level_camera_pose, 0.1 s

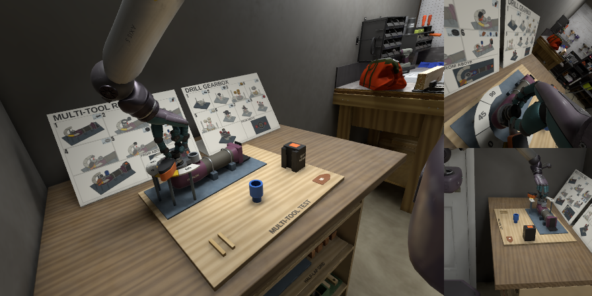R -161 229 540, -1 100 1, 61 0 79, 24, tips 12 26 124, 24 65 125, 7 66 125, -10 40 59, -21 40 53. Base. Camera 373, -5 40 92, 99 12 0
R460557385499600501561500579024t500500500i500500500m500500500r500500500l500500500 B500500500

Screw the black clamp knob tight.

R460557385500600500583500555009t506522494i498493498m500492497l500501499
